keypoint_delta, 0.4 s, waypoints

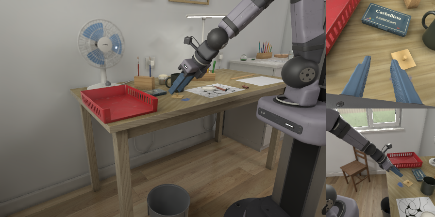R 52 220 864, -47 75 46, 70 0 72, 40. Camera 932, 0 33 94, 100 1 0

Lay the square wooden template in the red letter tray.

R508506535505500511512500504
